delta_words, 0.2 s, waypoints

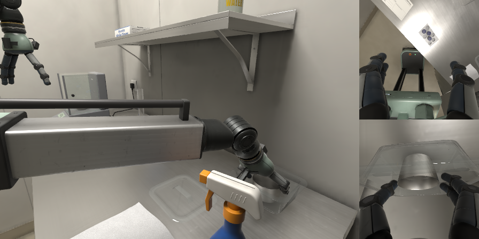R 253 342 477, 52 77 38, -59 0 81, 88, tips 0 -53 145, 12 52 146, -12 52 147. L -521 72 659, 0 100 1, 99 0 -13, 126, tips 0 75 145, 12 -74 147, -12 -74 147. Camera 397, 0 31 95, 100 0 0

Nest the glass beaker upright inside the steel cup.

R left 6 up 50 away 3 ccw 1 open 1t500500500i500501501m500501500 L right 0 tipaway 0
